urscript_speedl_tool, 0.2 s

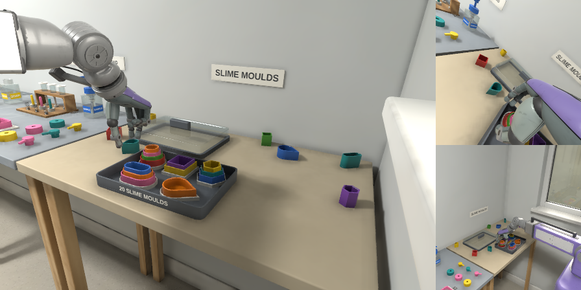R -206 219 579, -2 100 0, 29 1 96, 48, tips 14 16 122, 24 80 123, 6 79 123, -8 31 78, -18 32 70. Base. Camera 293, 1 37 93, 100 -3 0

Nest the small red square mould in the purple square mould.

speedl(in_tool([0.202, 0.204, 0.006, 0.01, -0.04, -0.57]), a=5)
rq_move(124)
set_thumb([0.000, 0.000, 0.000])
set_index([0.000, 0.000, 0.000])
set_middle([0.000, 0.000, 0.000])
set_ring([0.000, 0.000, 0.000])
set_little([0.000, 0.000, 0.000])
set_base([0.000, 0.000, 0.00])
